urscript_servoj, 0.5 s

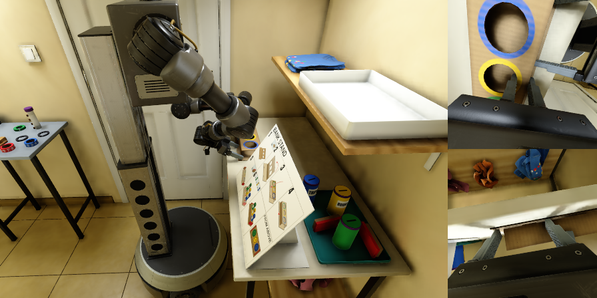R joints 44 -12 -134 82 -10 -99 142, 351 58 17, 84 1 -54, -1 100 0, 91. L joints 0 -3 -15 104 -10 -106 107, 386 141 45, -3 0 -100, -99 13 3, 22. Torso joints 876. Base. Camera 129 -869 700, 13 81 -57, 99 -17 -1
servoj([0.7766, -0.2017, -2.3350, 1.4306, -0.1778, -1.7217, 2.4857]) # right
rq_move(44) # right
servoj([-0.0018, -0.0547, -0.2645, 1.8136, -0.1687, -1.8557, 1.8668]) # left
rq_move(204) # left
set_torso([0.876])
set_base([0.000, 0.000, 0.0000])

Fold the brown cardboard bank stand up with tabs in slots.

servoj([0.7787, -0.1889, -2.3166, 1.4414, -0.1820, -1.7036, 2.4714]) # right
servoj([0.0013, -0.0582, -0.2618, 1.8039, -0.1658, -1.8676, 1.8615]) # left
rq_move(163) # left
set_torso([0.875])
set_base([0.000, 0.000, 0.0002])
